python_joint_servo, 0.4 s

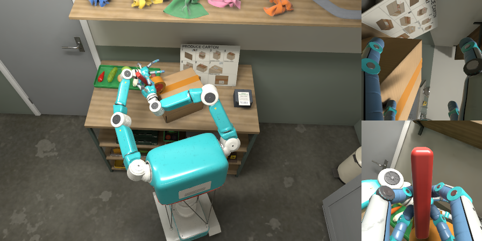R joints 149 23 -98 92 -130 79 40, 499 100 404, 99 9 5, 10 -93 -35, 27, tips 0 -20 123, 20 0 123, 0 21 122, -21 0 122. L joints 97 27 -44 38 -46 68 -14, 630 -23 290, 3 -97 -24, 73 -14 67, 126, tips 0 73 123, 73 0 123, 0 -71 125, -72 0 123. Torso joints 321. Base. Camera -584 243 1642, 51 -17 -84, -32 -95 0
right.servo_j([2.608, 0.401, -1.709, 1.611, -2.270, 1.379, 0.705])
right.gripper.move(0.027)
right.move_thumb(0.000, -0.020, 0.123)
right.move_index(0.020, 0.000, 0.123)
right.move_middle(0.000, 0.021, 0.122)
right.move_ring(-0.021, 0.000, 0.122)
left.servo_j([1.693, 0.465, -0.772, 0.660, -0.808, 1.195, -0.239])
left.gripper.move(0.126)
left.move_thumb(0.000, 0.073, 0.123)
left.move_index(0.073, 0.000, 0.123)
left.move_middle(0.000, -0.071, 0.125)
left.move_ring(-0.072, 0.000, 0.123)
torso.move(0.321)
base.move(0.000, 0.000, 0.000)

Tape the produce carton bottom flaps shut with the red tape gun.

right.servo_j([2.607, 0.391, -1.706, 1.594, -2.267, 1.377, 0.697])
right.gripper.move(0.012)
right.move_thumb(-0.001, 0.006, 0.106)
right.move_index(-0.018, 0.004, 0.094)
right.move_middle(-0.002, -0.020, 0.085)
right.move_ring(0.020, 0.003, 0.084)
left.servo_j([1.683, 0.466, -0.777, 0.663, -0.821, 1.198, -0.266])
left.move_middle(0.000, -0.097, 0.106)
